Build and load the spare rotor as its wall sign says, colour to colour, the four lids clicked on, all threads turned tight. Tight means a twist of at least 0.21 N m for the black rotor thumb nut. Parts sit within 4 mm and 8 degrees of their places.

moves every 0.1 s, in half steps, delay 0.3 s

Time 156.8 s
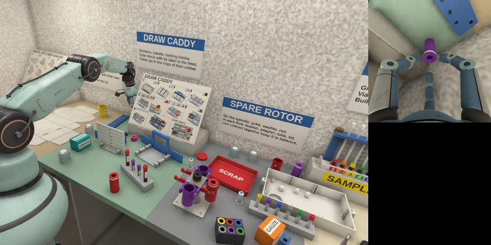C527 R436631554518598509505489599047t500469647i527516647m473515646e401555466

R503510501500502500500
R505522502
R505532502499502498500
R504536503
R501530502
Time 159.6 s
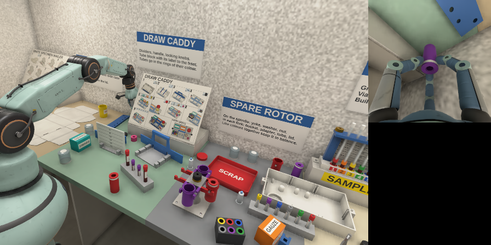C527 R437632554520597511506487599029t500478646i520511646m481511646e401554466

R498392496508500498500
R490398483506500499500
R474410468504500500500
R454438446501500502500
R439470429495500504500
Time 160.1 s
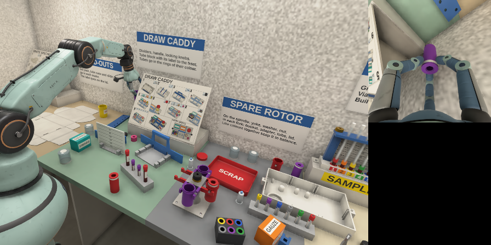C527 R437604554522596519505480598029t500478646i520511646m481511646e399538459

R432490419494500505500
R432496417495500507500
R430498418493500508500
R432500417492500506500
R432502419492500506500
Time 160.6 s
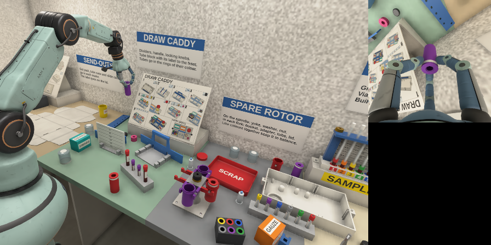C527 R424590539520596519506480598029t500478646i520511646m481511646e392515444

R432500419493500508500
R431500420493500508500
R430500418493500508500
R430500418493500508500
R431498420493500508500
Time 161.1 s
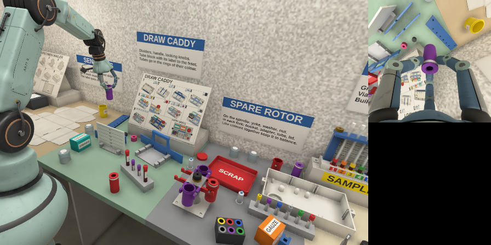C527 R405590517514598514506485599029t500478646i520511646m481511646e385501427

R430498418493500508500t500511495i487491493m511494495
R430500418492500506500
R430500418492500506500
R430500418493500508500
R431500420493500508500
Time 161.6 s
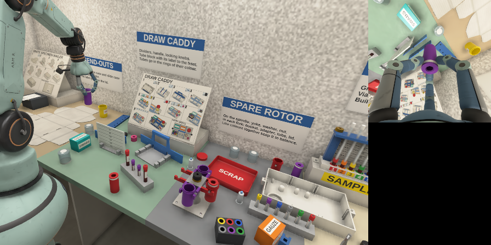C527 R386590495508599509507491599029t500478646i520511646m481511646e380493410

R434506423493500508500
R440528431493500508500
R451548444494500505500
R469550468495500504500
R488540488
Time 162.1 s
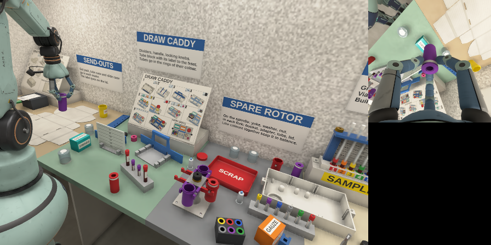C527 R367591472503600503507496600029t500478646i520511646m480511646e379489394

R497522499
hold
R500500500
hold
hold
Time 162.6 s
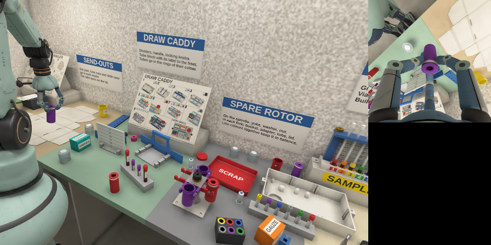C527 R360601464500600500508500600029t500478646i520511646m480511646e378489396

hold
B500498500
B500495500
B500492500
B500490500
B500489500
B500488500
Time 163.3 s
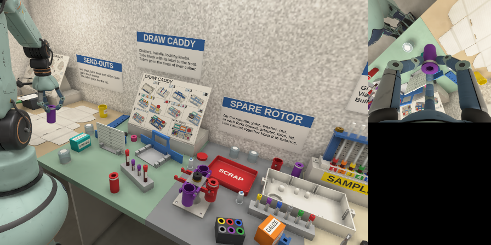C527 R360601464500600500508500600029t500478646i520511646m480511646e379489395

B500486500
B500483500
B500481500
B500479501
B500478501
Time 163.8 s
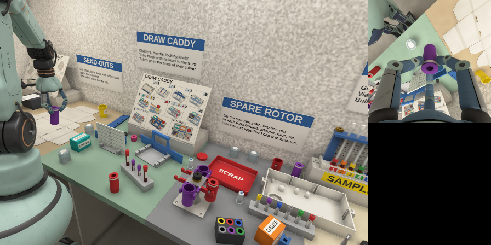C527 R366601461500600500507500600029t500478646i520511646m480511646e384489392

B500477500
B500475500
B500473500
B500471500
B499470500
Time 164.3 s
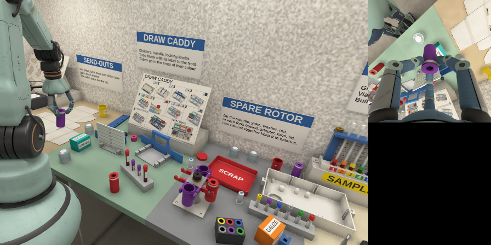C527 R376601456500600500507500600029t500478646i520511646m480511646e395489387

B499469501
B500468501
B500466500
B500465500
B500464500
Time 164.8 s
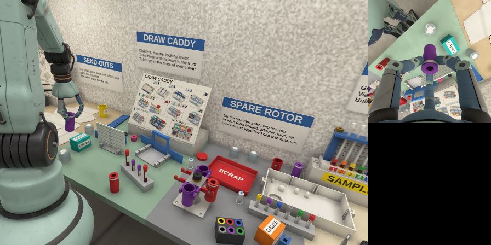C527 R390601448500600500507500600029t500478646i520511646m480511646e408489379

B500463500
B500462500
B500461501
B500460501
B500461500
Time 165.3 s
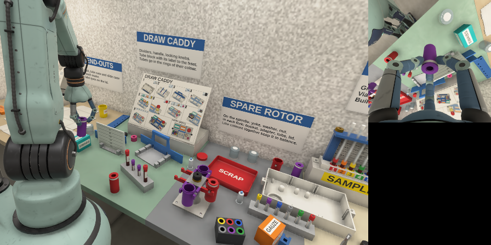C527 R407601439500600500507500600029t500478646i520511646m480511646e425489370

B500461500
B500460501
B500459501
B500458500
B500459500
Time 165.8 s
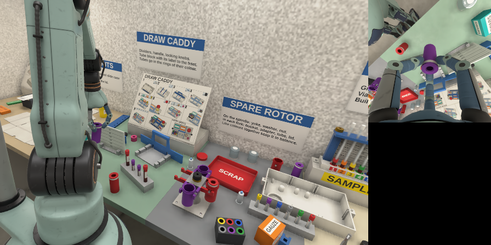C527 R424601430500600500507500600029t500478646i520511646m480511646e444489360

B500459500
B499460501
Ri487490493m511493495 B499460501
B500460500
B500461500
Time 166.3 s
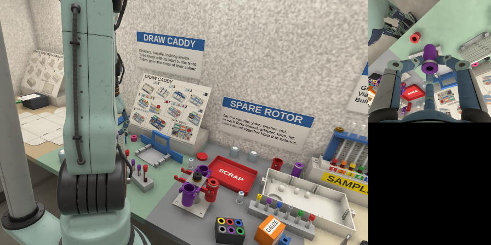C527 R445601419500600500507500600029t500478646i520511646m480511646e464489350

B500461500
B500461501
B500463501
B500464500
B500465500
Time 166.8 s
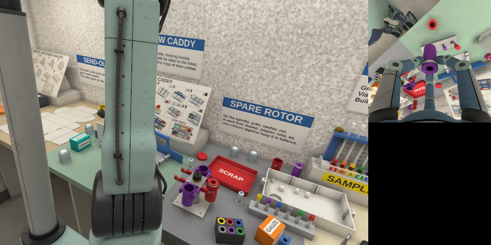C527 R464601408500600500507500600029t500478646i520511646m480511646e483489340

B500466500
B500467500
B500468500
B500469501
B500470501
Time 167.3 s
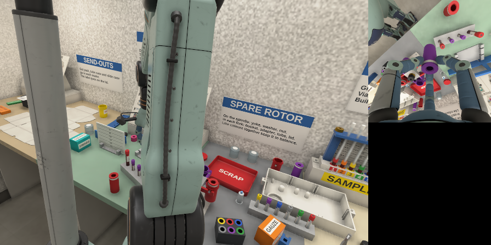C527 R480601400500600500507500600029t500478646i520511646m480511646e500489330

B500472500
B500474500
B500475500
B499476500
B499479500
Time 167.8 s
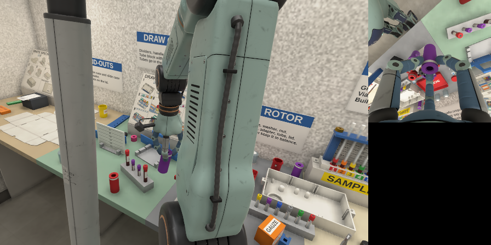C527 R495601392500600500506500600029t500478646i520511646m480511646e515489323

B500480501
B500482501
B500484500
B500486500
B500487500
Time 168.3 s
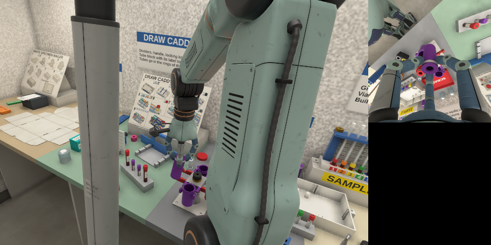C527 R507601385500600500506500600029t500478646i520511646m480511646e526489317

B500489500
B500492500
B500494500
B500496500
hold
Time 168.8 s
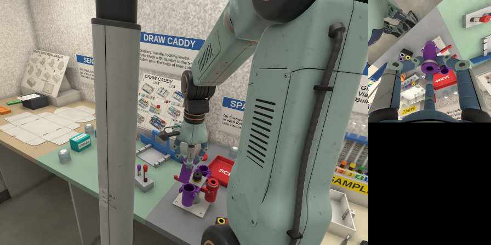C527 R513601382500600500506500600029t500478646i520511646m480511646e532489313

Rt501511495i487491493m510493495
hold
hold
hold
hold
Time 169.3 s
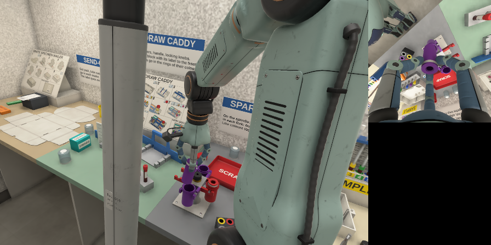C527 R515601381500600500506500600029t500478646i520511646m480511646e534489312

R496504502503500497500
R493512503503500492500
R489522505506502484500
R485526507508502479500
R486522504507502481500
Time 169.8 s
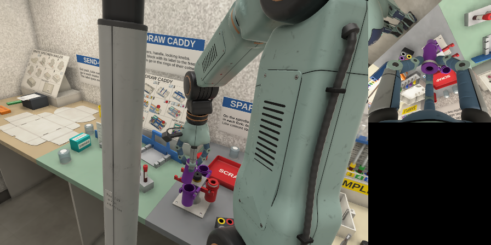C527 R515601381501600501506499600029t500478646i520511646m480511646e534489313

R490516502506502489500
hold
hold
R500500500500500500500
hold
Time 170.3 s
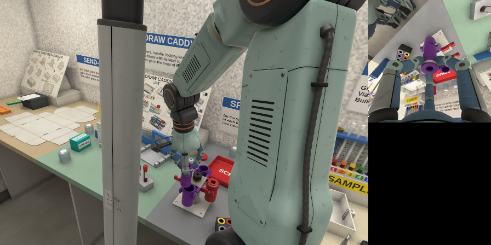C527 R512607383516599506507493599029t500478646i520511646m480511646e530490318

R501500502
R507504501
R514508502499500498500
R517508503
R515508504
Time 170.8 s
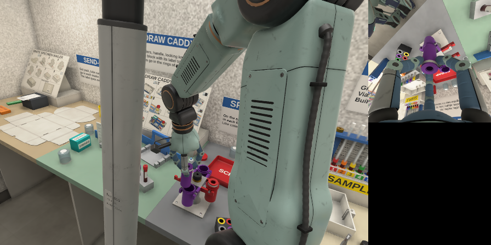C527 R512607383516598506507492599029t500478646i520511646m480511646e530490318

R508504503
hold
hold
R500500500
hold
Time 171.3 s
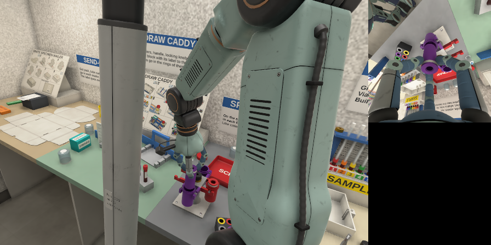C527 R516609383517598506507493599029t500478646i520511646m480511646e530490320

R500502500
R500506500
R500508500
R501510502
R500510500
R500510500
R500510500
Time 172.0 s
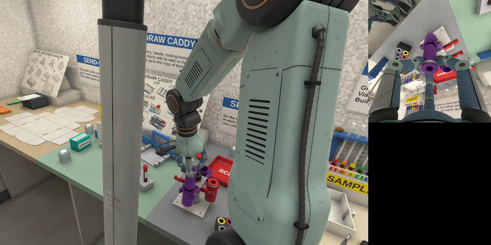C527 R516610384517598506507492599029t500478646i520511646m480511646e530491320

R500508500
R500504500
hold
hold
R499510498
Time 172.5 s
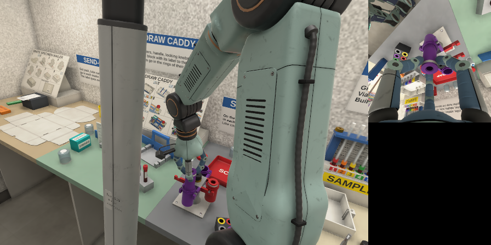C527 R516613384517598506507493599029t500478646i520511646m480511646e529491322

R499522498
R500534500
R500540500503500501500
R500538500
R499534498
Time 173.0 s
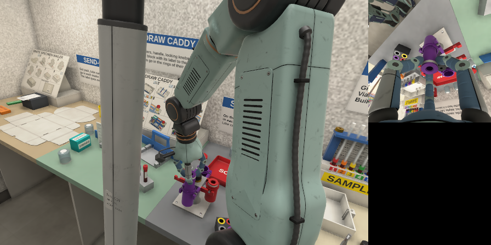C527 R516616384517598506507493599029t500478646i520511646m480511646e528492324

R500524500
R500516500t500509496i490493495m508496497
R500508500t500503499i497498499m503499499
Rt500499500i502501501m499501500
Rt500497500i504502501m498502500
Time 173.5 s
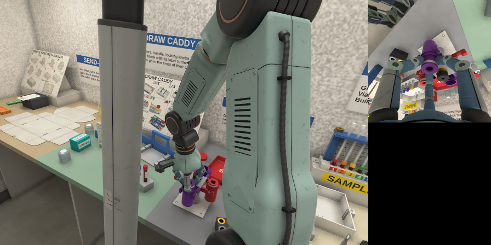C527 R516625384517598507508491599029t500478646i519511646m480510646e526494331

Rt500496500i506503501m496503500
Rt500495500i508504502m496504500
Ri510505502m497502500
R500504500i511506503
Ri511506504
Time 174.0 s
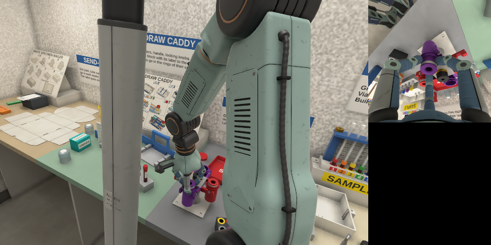C527 R516625384517598508508491599034t500473646i519511644m476513646e526495331

Ri502501501
Ri498499500m500501501
Ri496498499
hold
R500496500t500493500i504502500m495503500
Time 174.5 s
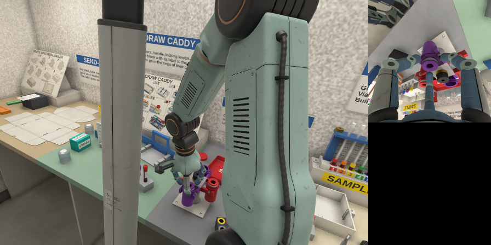C527 R516626384517598507508491599046t500470646i530517647m474514646e526495332

R503482503t500482500i515509500m484509500
R510466507t500483500
R534452522501500502500
R560448538499500503500
R581462551499502503500
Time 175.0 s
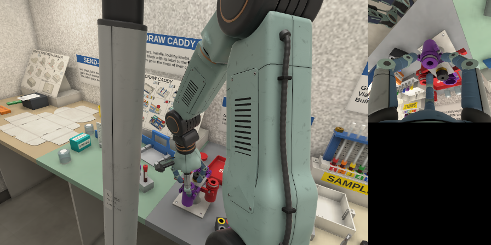C527 R516623384517598507507491599064t500459647i534520647m466520647e526494330

R591480557502502504500
R595494562502502504500
R595500562502502504500
R595502562502502504500
R595500562501502502500
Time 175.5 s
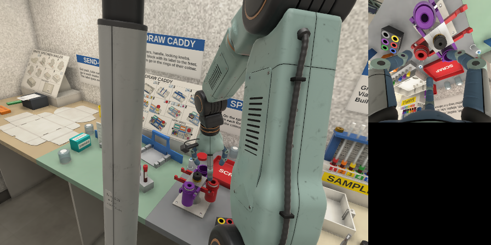C527 R532614394514599507509492599080t500452647i541524647m458524647e533493327

R594500560501502502500
R597502561502502504500
R595502562502502504500
R594502560501502502500
R594502560501502502500
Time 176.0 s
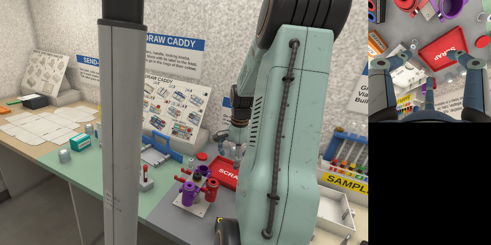C527 R561614412509599508511492599080t500452647i541524647m458524647e542498338

R594502560502502504500
R595500562502502504500
R594502560502502504500
R594502560502504504500
R594506560502504504500
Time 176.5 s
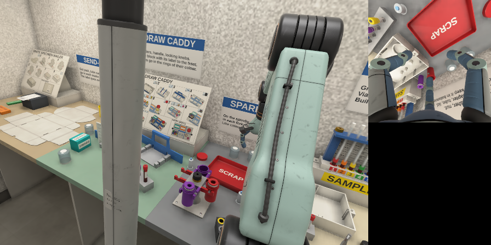C527 R587614428505600508513492599080t500452647i541524647m458524647e554509351

R592518561502502504500
R588534556500502504500
R570558547495502504500
R552578535494500505500
R527570520495500504500
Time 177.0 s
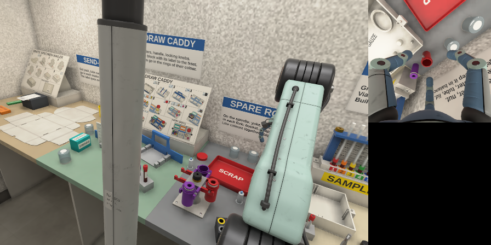C527 R609615443500600508515492599080t500452647i541524647m458524647e569529365

R510548508498500501500
R501520502
hold
R501500502500500500500
hold
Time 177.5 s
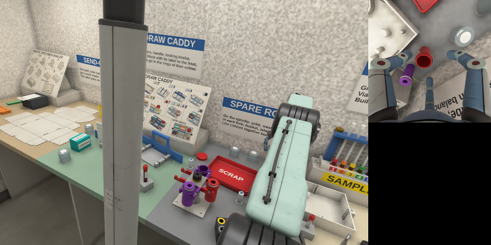C527 R621632450496600503516498599080t500452647i541524647m458524647e578559375

hold
R496510502500498500500
R495524504
R496536506502498499500
R497540503502498499500
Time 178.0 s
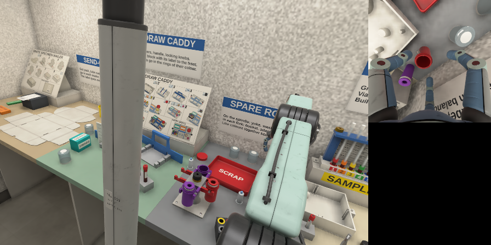C527 R621632450496600503516498599080t500452647i541524647m458524647e578559375

R498534501
R500524500
R500512500
hold
hold
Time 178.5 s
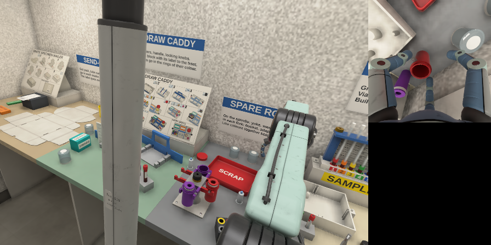C527 R620641451496600503514497599080t500452647i541524647m458524647e578563376

Rt500506500i495497500m505497500
Rt500512500i490494500m510494500
Rt500512500i490494500m510494500
Rt500501500i499500500m501499500
Rt500502499i497498499m505495498
Rt500507498i493496498m510491497
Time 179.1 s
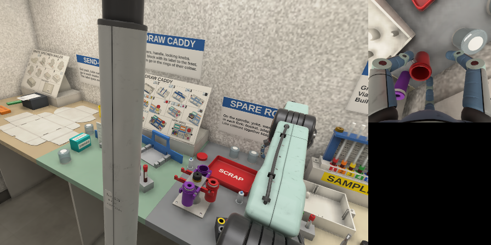C527 R620643451496600504514497599070t500457647i537522647m462522647e578563376

Rt500511497i489493496m513490496
hold
Rt500514497i492495498m513488496
Rm512486496
hold
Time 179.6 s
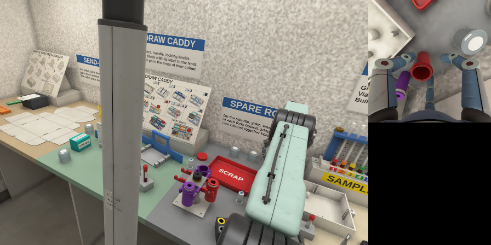C527 R620643451496600504514497599059t500459646i527516645m466522646e578563376

R500496500
R500482500m511484496
R500464500502500499500
R500436500505500497500
R500410500507500497500m510483496
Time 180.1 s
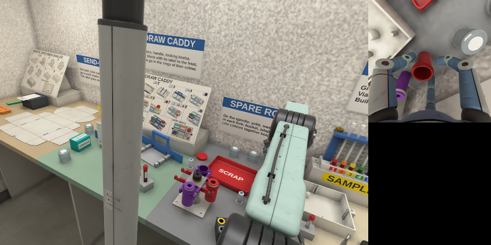C527 R620642451496600504514497599052t500461646i520511643m468524646e578563376

R499394498507500497500
R497392497506500495500
R478402490505500496500
R455412483504498498500
R429444471502498499500
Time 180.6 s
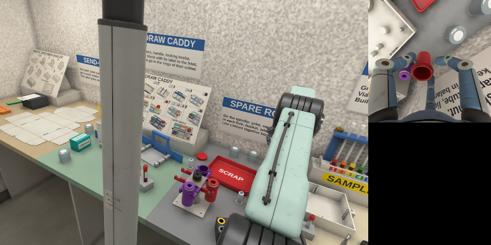C527 R620623451499600509514492599052t500461646i519511643m467523646e576549372

R411474464500498500500m510483496
R400490460497498499500
R399496459496498500500
R399500459496496502500
R400500460496496502500
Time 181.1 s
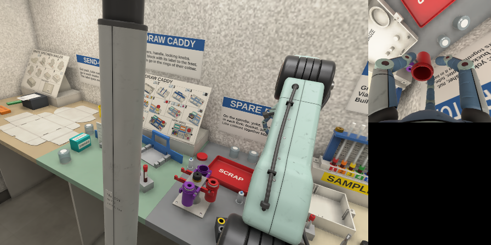C527 R606605446501599512513488598052t500461646i519511643m467523646e566525363

R400498460495496503500
R400498460
R398500461496498502500
R400500460496498502500
R400498460496496502500
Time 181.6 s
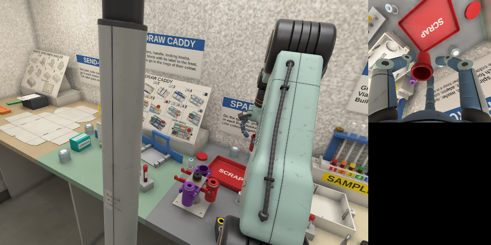C527 R579605435500600509510491599052t500461646i519511643m466522647e552510353

R400498460496496502500m510483496
R400498460496498502500
R400500460497498503500
R401500462497496503500
R400498460496496502500
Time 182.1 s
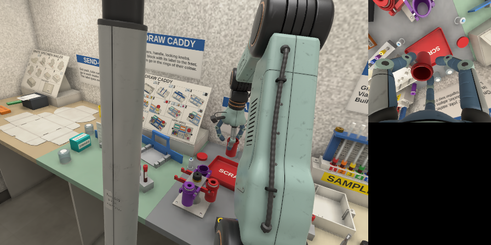C527 R551605424500600506507494600052t500461646i519511643m466522647e541502345

R400498460496498502500
R400502460495498503500
R408516463
R419530469497496503500
R449538480
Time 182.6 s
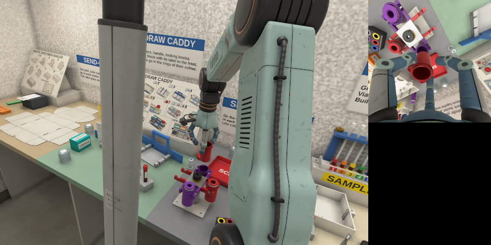C527 R524605414499600504505496600053t500461646i519511643m465521647e532497338

R478534490
R495522498
R500506500500500500500
hold
hold
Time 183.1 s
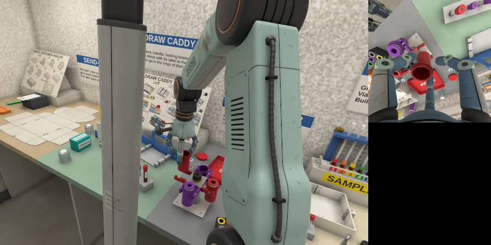C527 R506612407497600502503499600053t500461646i519511643m465521647e527498339

hold
R498502501
R498506501
R498508501
R498510501502500499500
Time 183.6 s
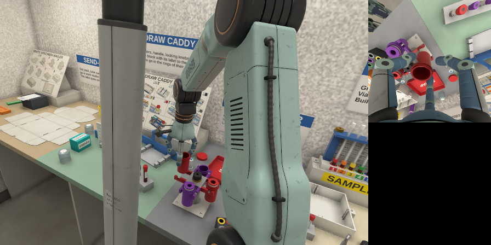C527 R506613407497600502503499600053t500461646i519511643m465521647e526498339

R497510499
R497510499
R498510501
R500510500
R500508500
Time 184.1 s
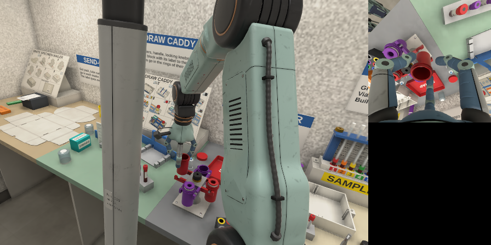C527 R506615407498600502503498600053t500461646i519511643m465521647e526499340

R500506500
hold
hold
R500500500
hold
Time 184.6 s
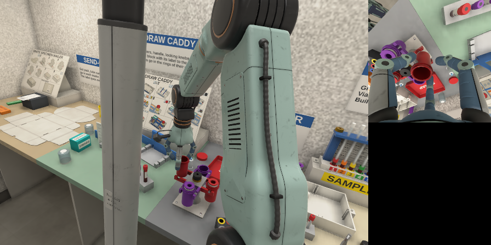C527 R505618407498600502503498600053t500461646i519511643m465521647e525500342

R500502500
R500510500
R500522500499500498500
R500534500
R500542500
